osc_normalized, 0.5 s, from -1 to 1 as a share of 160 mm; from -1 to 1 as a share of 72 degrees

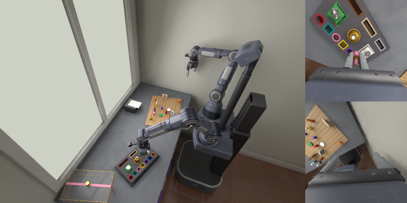R 331 -364 307, 0 0 -100, -41 -91 -1, 110. L 469 454 99, -1 0 -100, 42 -91 0, 17. Base. Camera 211 963 1169, 26 -67 -70, -93 -36 0

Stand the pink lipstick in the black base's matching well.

[0.001, 0.005, 0.001, 0.000, 0.000, 0.000, -1.00, 0.028, 0.517, -0.144, -0.003, -0.005, -0.001, 1.00, 0.000, 0.000, 0.000]
